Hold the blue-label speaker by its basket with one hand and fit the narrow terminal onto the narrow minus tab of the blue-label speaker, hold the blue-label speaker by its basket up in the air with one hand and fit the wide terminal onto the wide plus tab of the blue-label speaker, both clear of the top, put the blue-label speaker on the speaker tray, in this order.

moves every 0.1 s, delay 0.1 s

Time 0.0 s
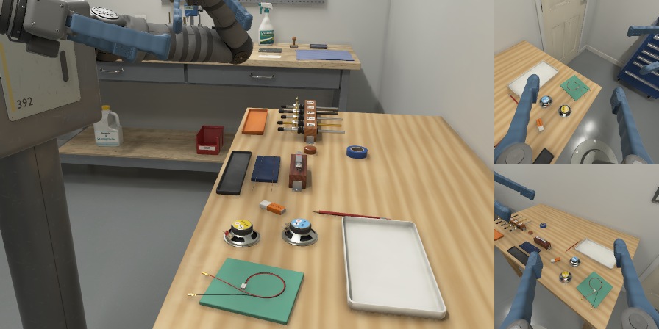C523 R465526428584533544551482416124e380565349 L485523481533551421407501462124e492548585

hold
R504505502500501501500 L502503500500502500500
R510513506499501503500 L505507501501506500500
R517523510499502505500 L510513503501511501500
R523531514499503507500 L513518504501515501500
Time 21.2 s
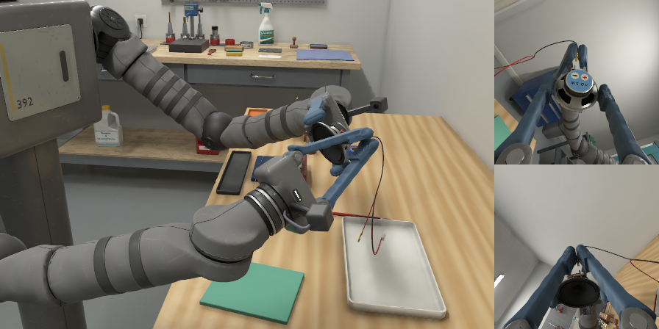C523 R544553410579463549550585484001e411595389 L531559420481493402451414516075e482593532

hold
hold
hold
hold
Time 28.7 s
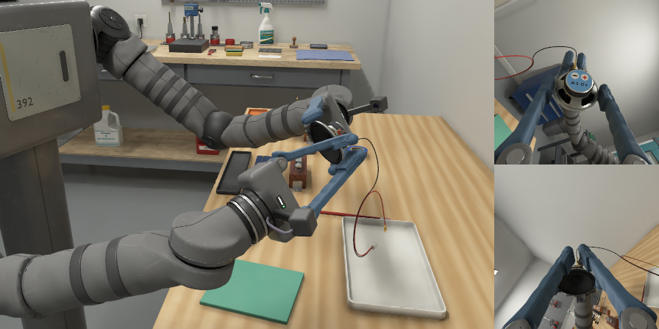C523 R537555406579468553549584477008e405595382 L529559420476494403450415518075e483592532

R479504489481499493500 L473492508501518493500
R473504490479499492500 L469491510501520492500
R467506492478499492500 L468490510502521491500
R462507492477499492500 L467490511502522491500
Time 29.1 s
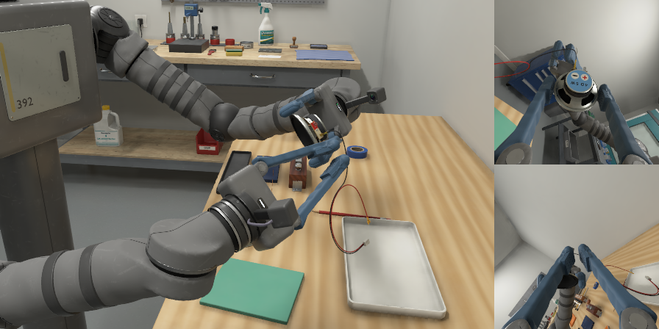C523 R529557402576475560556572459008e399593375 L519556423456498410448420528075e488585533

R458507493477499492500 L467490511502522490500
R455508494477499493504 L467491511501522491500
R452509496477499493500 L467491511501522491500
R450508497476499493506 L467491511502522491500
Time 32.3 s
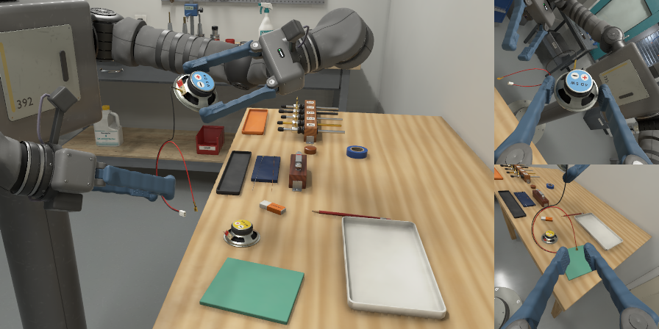C523 R470572406572541557570462439026e345566348 L478545438407532483466436569075e499549518

hold
hold
hold
hold
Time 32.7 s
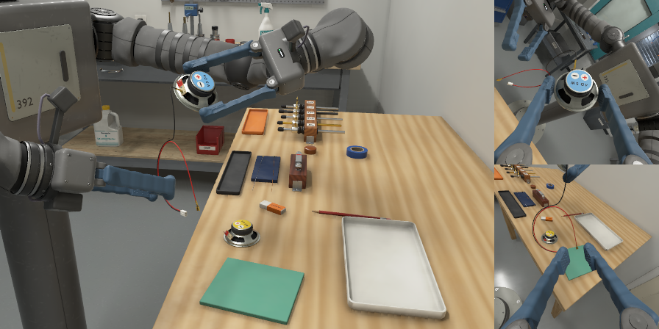C523 R470572406572541557570462439026e345566348 L478545438407532483466436569075e499549518

R509507507500500502496
R518514514500501504491
R525518520500501504500
R524517520500501503488
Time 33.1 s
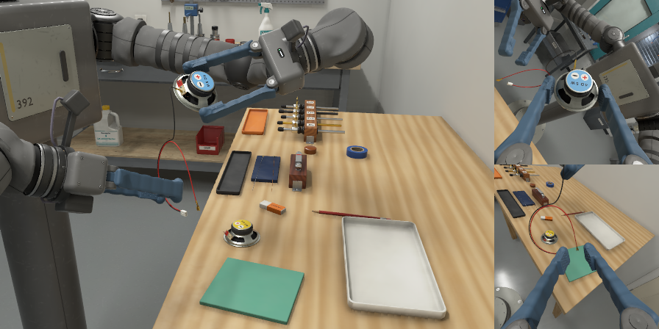C523 R475576409571543556571464439017e351570348 L479545438407532483466436569075e499549518

R520513517
R516511513
R512508510
R509506508
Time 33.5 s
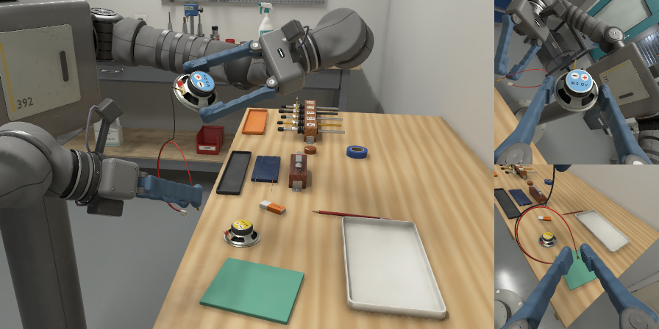C523 R481580414570544556571465439014e359575350 L478545438407532483466436569075e499549518

R506503504
R503502502
hold
hold
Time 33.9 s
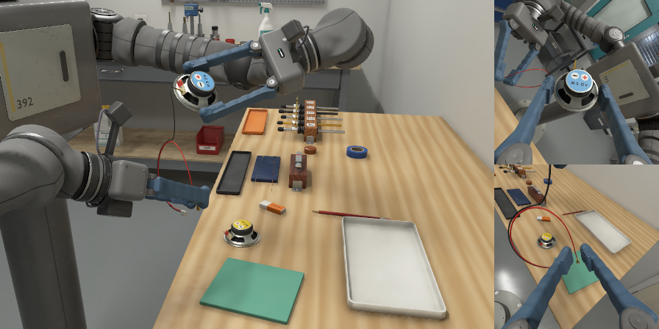C523 R482581415570544556571465438014e361576351 L478545438407532483466436569075e499549518

hold
hold
R500499500500500500486
hold
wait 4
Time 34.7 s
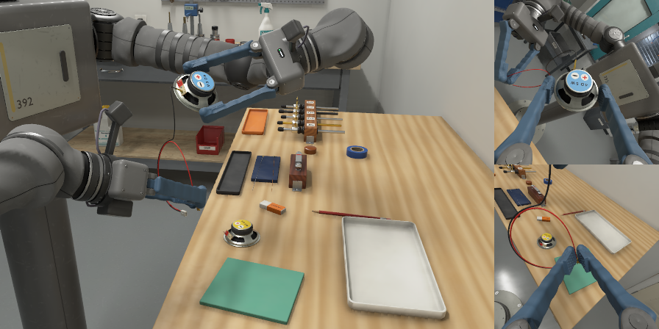C523 R482581415570544556571465438001e361576351 L478545438407532483466436569075e499549518

hold
hold
R495493496504501499500 L506503500496499498500
R491484492509502498500 L513505499492497496500
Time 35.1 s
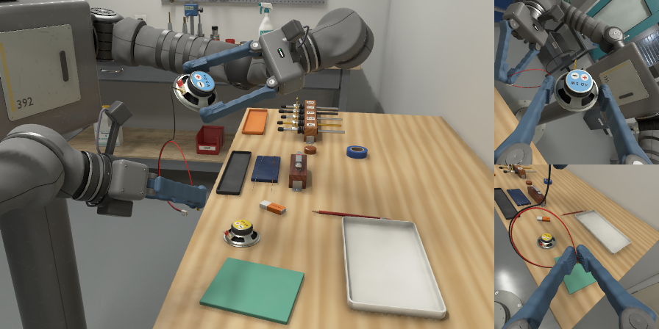C523 R482580415571543556570466438001e361576351 L479545438407532483465437569075e499549518

R489474490514502497500e478504502 L521509499487495494500
R492466493518503496500 L527511499484494493500
R497461500520503494500 L531513499482493492500
R503459507521503493500 L533513499481493491500
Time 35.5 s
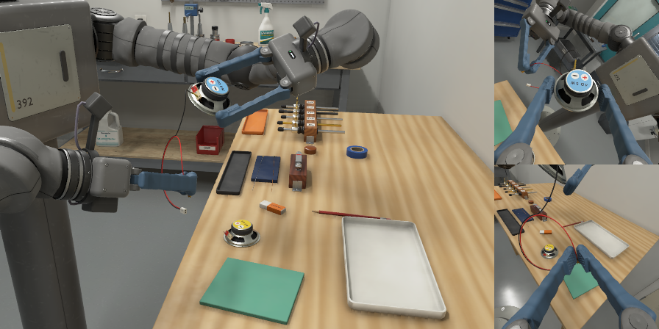C523 R479570413574529560567475430001e354577352 L487548438411535471457452576075e500551522

R510459514521502491500 L533512498481493491500
R516460519521501490500 L534512498481493490500
R522462524520501489500 L533512498481492491500
R527464527519500488500 L533512499481492491500
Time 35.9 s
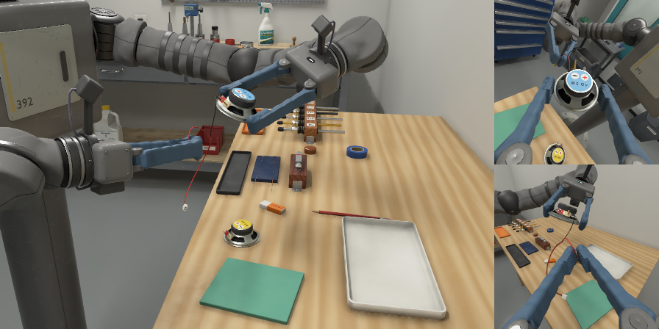C523 R484557418577506563563485424001e360586357 L498552437417535456446475581075e501553527

R530469528518500488500 L532512499481493491500
R531475526517499488500 L530511499482493492500
R527482522515499489500 L525510498485494493500
R524487518512499490500 L521507499488495494500
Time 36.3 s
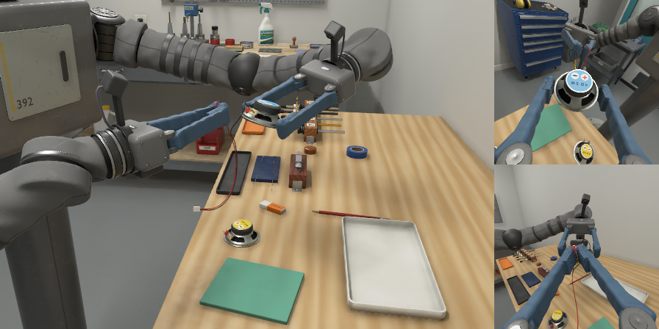C523 R494547427576483563563491423001e373598368 L508556436425532443439497579075e500557531

R521491514510499492500 L514505500492497496500
R519494512508498493500 L509503500495498498500
R517497510
R515499508
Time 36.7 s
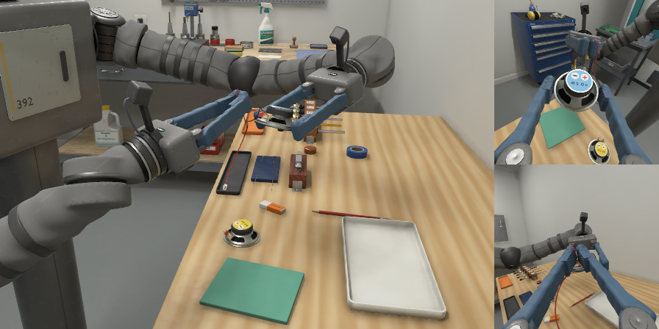C523 R501545431572470562564493423001e382605378 L512558436427530438436505577075e500558532

R510500505501500499500
R505500503
hold
hold
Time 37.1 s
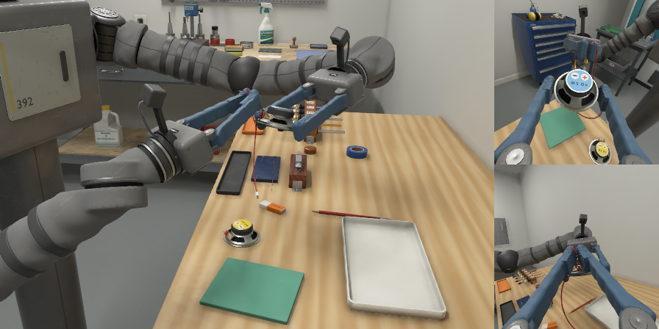C523 R503545433572469562564493423001e384606380 L512558436427530438436505577075e500558532

hold
hold
hold
hold
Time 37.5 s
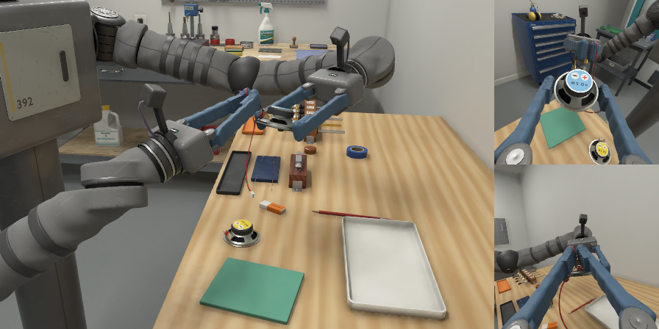C523 R503545433572469562564494423001e384606380 L512558436427530438436505577075e500558532

hold
hold
hold
hold
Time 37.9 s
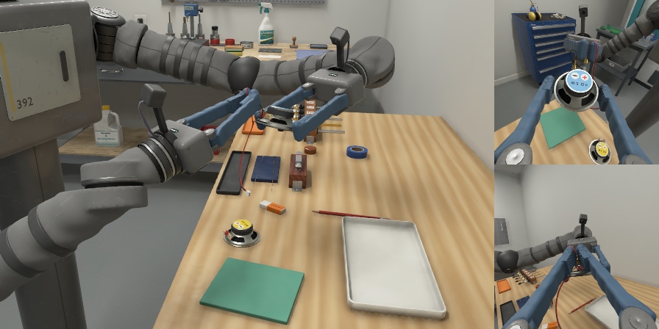C523 R503545433572469562564493423001e384606380 L512558436427530438436505577075e500558532

hold
hold
hold
hold
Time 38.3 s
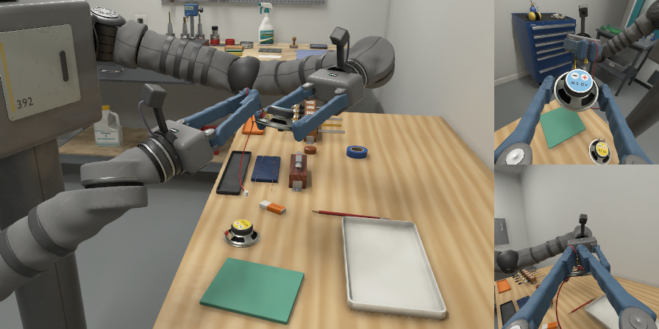C523 R503545433572469562564493423001e384606380 L512558436427530438436505577075e500558532

hold
hold
hold
hold
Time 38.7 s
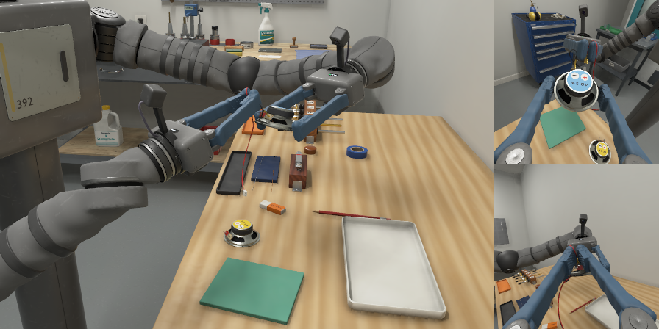C523 R503545433572469562564493423001e384606380 L512558436427530438436505577075e500558532

hold
hold
hold
hold
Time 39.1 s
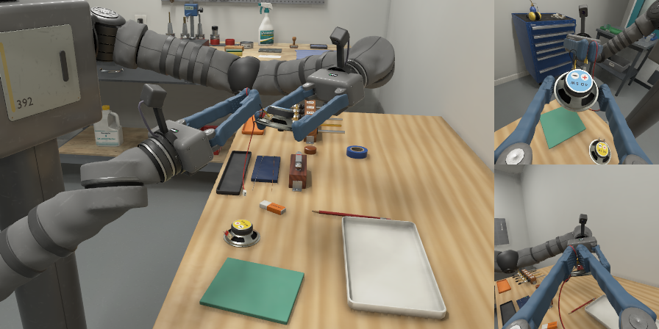C523 R503545433572469562564493423001e384606380 L512558436427530438436505577075e500558532

hold
R500501500
hold
R501502500500501501500
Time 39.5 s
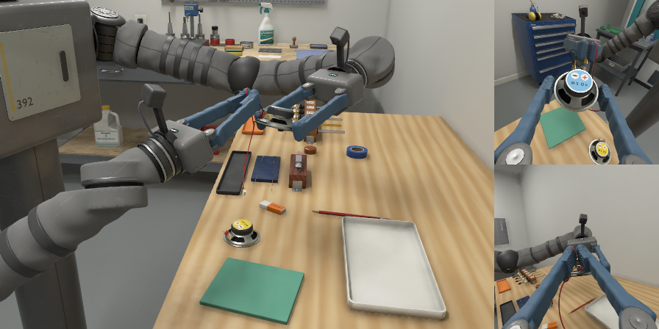C523 R503545433572469562564493423001e384606380 L512558436427530438436505577075e500558532

R501502501
R501502501
R501502501
R501502501
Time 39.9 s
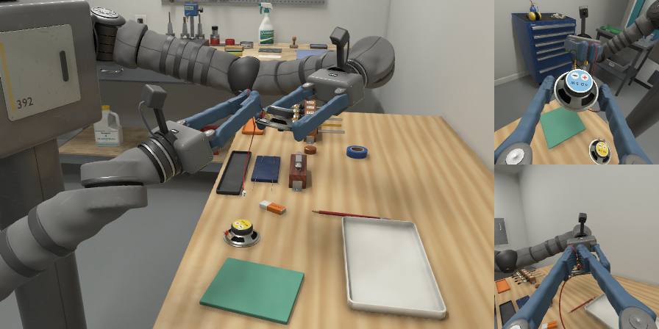C523 R504546433573470562563494423001e384606380 L512558436427530438436505577075e500558532

R502502501
R502503502
R503504502
R503505503
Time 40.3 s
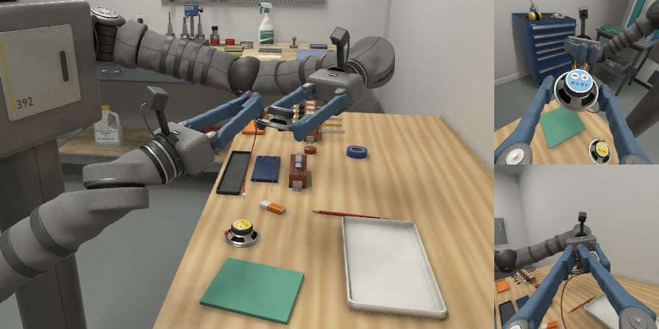C523 R504546433573470562563494423001e384606381 L512558436427530438436505577075e500558532

R504506503
R504506503
R504507504500499500500
R505507504
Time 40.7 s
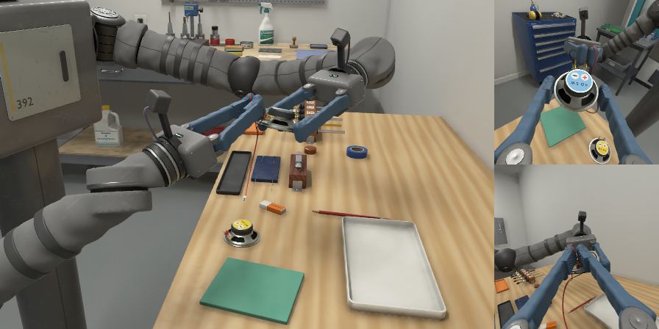C523 R505547434573469562563494423001e385607382 L513559437428530438436505577075e500558532

R505508504
R506508505
R506509505
hold
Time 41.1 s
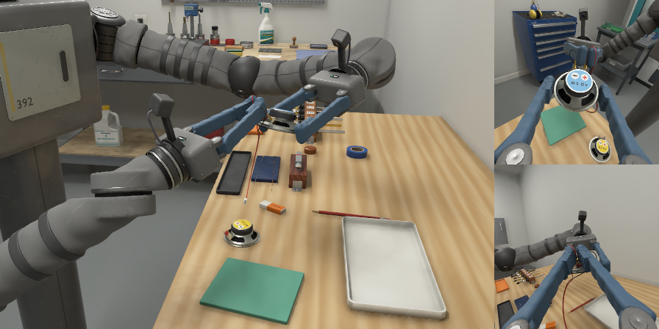C523 R506549434572469562563494423001e386607383 L513559437428531438436505577075e500558532

hold
hold
hold
R502504502
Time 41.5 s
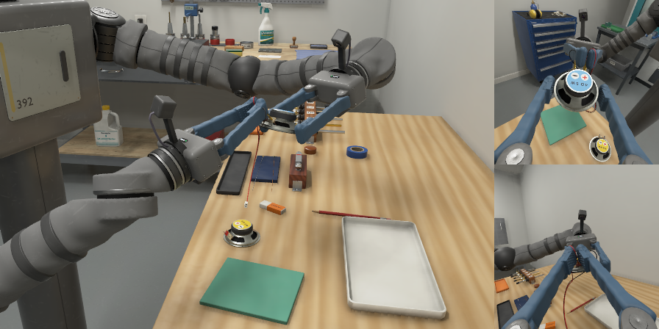C523 R506549435572469562563494423001e386608384 L513559437428531438436505577075e500558532

R501502501
R500501501
R499499500
R499499500
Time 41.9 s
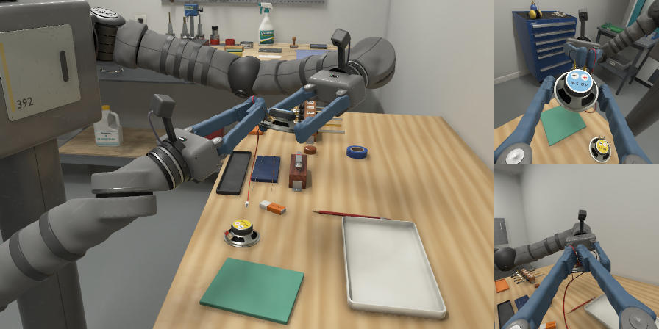C523 R506548434572469562563494423001e385607383 L513559437428531438436505577075e500558532

R498498499
R498497499
R497496498499501501500
hold
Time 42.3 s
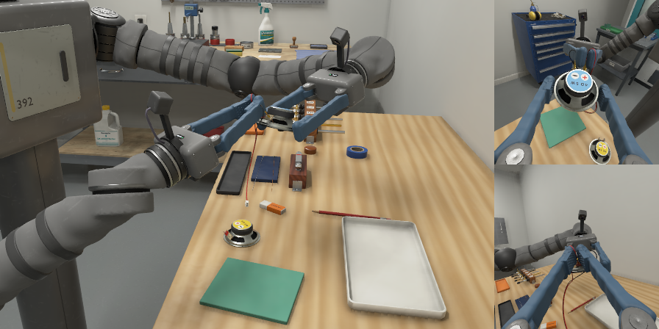C523 R505547434573470562563494423001e385606381 L512558436427530438436505577075e500558532

hold
hold
hold
hold
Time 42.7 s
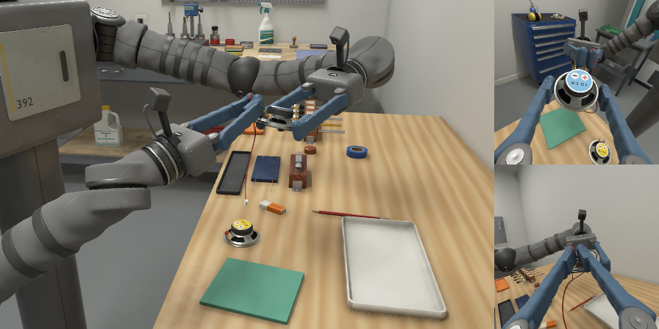C523 R505547434573471562563494422001e385606380 L512558436427530438436505577075e500558532

hold
R499499500500500499510
hold
hold
R500499499500500500504
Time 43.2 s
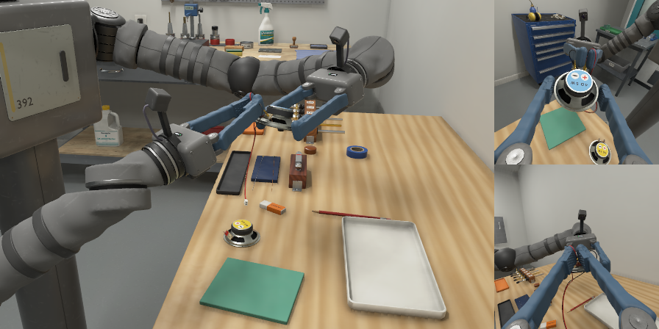C523 R504547434573470562563494423012e384606381 L512558436428530438436505577075e500558532

R501499498
hold
R500500497
R496505494
